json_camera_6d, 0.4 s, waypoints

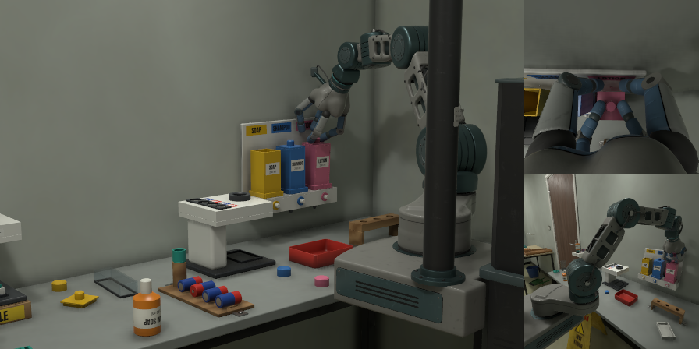R 140 -116 2204, -38 71 59, 91 40 9, 40, tips 0 -31 157, 30 0 156, 0 28 157, -28 0 156. Base. Camera 528, -1 -99 -16
{"arm": {"position": [0.140, -0.116, 2.204], "rotation": [0.172, -0.573, 0.802, 0.911, 0.402, 0.093], "gripper": 0.040, "thumb": [0.000, -0.031, 0.157], "index": [0.030, 0.000, 0.156], "middle": [0.000, 0.028, 0.157], "ring": [-0.028, 0.000, 0.156]}, "base": [0.000, 0.000, 0.000]}

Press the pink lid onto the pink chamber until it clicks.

{"arm": {"position": [0.146, -0.122, 2.196], "rotation": [0.171, -0.575, 0.800, 0.910, 0.403, 0.095], "gripper": 0.035, "thumb": [0.000, -0.028, 0.155], "index": [0.024, 0.000, 0.153], "middle": [0.000, 0.021, 0.153], "ring": [-0.021, 0.000, 0.153]}, "base": [0.000, 0.000, 0.001]}
